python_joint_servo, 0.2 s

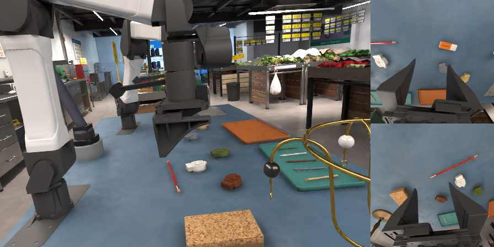R joints 7 2 105 73 88 8, 294 -259 113, 0 3 -100, 2 100 3, 75. L joints 48 28 72 83 90 48, 275 16 111, -3 4 -100, -1 100 4, 75. Camera 360 -707 274, -4 96 -26, 100 2 -8
right.servo_j([0.123, 0.029, 1.828, 1.279, 1.537, 0.144])
right.gripper.move(0.075)
left.servo_j([0.831, 0.496, 1.250, 1.450, 1.574, 0.844])
left.gripper.move(0.075)

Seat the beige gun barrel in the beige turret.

right.gripper.move(0.069)
